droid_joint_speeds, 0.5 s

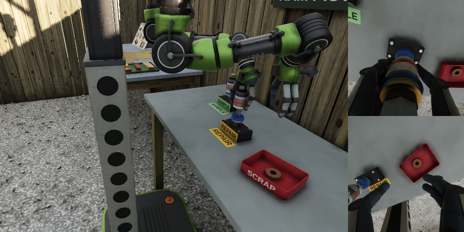R joints 22 -9 114 40 -106 94, 395 -274 227, 0 -2 -100, -25 -97 2, 69, tips 0 -44 146, 12 43 146, -12 42 147. L joints -35 0 92 29 -64 135, 398 -68 150, -6 -1 -100, 26 -97 -1, 41, tips 0 26 151, 12 -32 152, -12 -34 152. Torso joints 835. Base. Camera -107 -807 520, 25 86 -45, 96 -27 2

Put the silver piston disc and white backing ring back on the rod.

[0.00, 0.00, 0.00, 0.00, 0.00, 0.00, 0.45, 0.000, 0.000, 0.000, 0.000, 0.000, 0.000, 0.000, 0.000, 0.000, 0.00, 0.02, -0.18, 0.04, 0.13, -0.09, 0.79, 0.000, 0.000, 0.000, 0.000, 0.000, 0.000, 0.000, 0.000, 0.000, 0.000, 0.000, 0.000, 0.000]
